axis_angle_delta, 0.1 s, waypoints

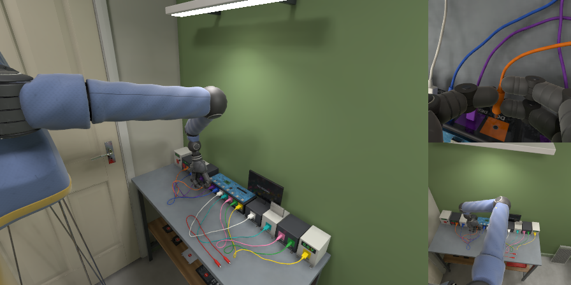R 787 -148 42, -3 -27 -96, 2 96 -27, 2, tips 0 -13 157, 15 11 159, -15 12 159. Base. Camera 37 -882 814, 69 60 -41, 66 -75 1

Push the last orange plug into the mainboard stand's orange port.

position: 1.5 0.1 0.0; rotation: 0.22 0.93 -0.30 2.8; gripper: 0.0; thumb: 0.0 1.7 -1.2; index: 0.0 -1.5 -0.8; middle: 0.0 -1.6 -0.9
base: 0.0 0.0 0.0
